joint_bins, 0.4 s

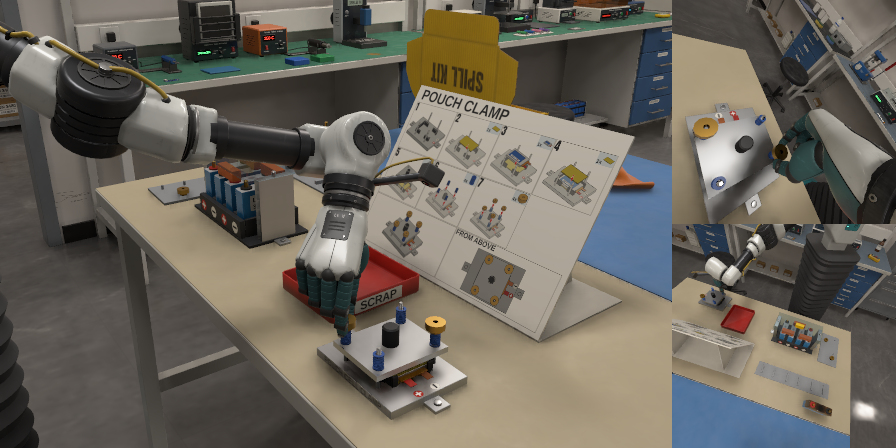R joints 6 62 45 37 -100 132, 131 -762 74, 0 0 -100, -99 -16 0, 11, tips 13 28 125, 16 64 126, 7 45 69, -10 41 62, -22 40 56. Torso joints 415. Base. Camera -525 -1067 514, 83 40 -40, 43 -90 -1

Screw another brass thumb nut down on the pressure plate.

128 128 128 128 128 128 47 125 116 130 126 139 130 128 128 128 128 128 128 128 128 128 128 128 128 128
